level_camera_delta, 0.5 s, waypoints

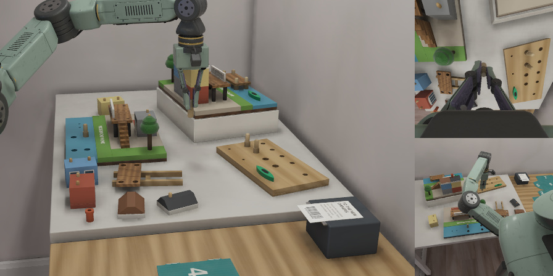R -35 486 1549, 1 100 1, 98 -1 19, 9. Base. Camera 645, 1 36 93, 100 -2 0

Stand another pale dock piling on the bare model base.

R316501547499498500497 B500500500
